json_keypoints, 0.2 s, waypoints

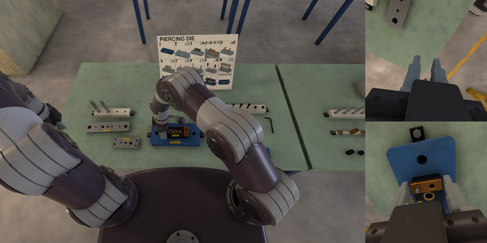R 401 87 916, 0 1 -100, 100 -2 0, 63. L 328 481 1074, -1 0 -100, -96 -29 1, 23. Base. Head -1 61. Camera 8 2 1722, 48 -1 -88, -1 -100 0
{"right": {"points": [401.5, 85.6, 1036.4, 359.8, 87.5, 916.5, 442.5, 85.9, 916.2]}, "left": {"points": [329.5, 481.1, 1194.1, 307.6, 474.7, 1074.3, 348.5, 487.3, 1073.8]}, "base": [0.0, 0.0, 0.000], "head": [-0.012, 1.066]}

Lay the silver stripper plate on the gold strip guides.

{"right": {"points": [401.5, 83.5, 1054.9, 359.8, 85.5, 935.0, 442.5, 83.6, 934.7]}, "left": {"points": [333.1, 459.2, 1189.2, 291.3, 448.7, 1069.7, 371.6, 469.3, 1068.6]}, "base": [-0.2, 0.0, 0.000], "head": [-0.013, 1.066]}
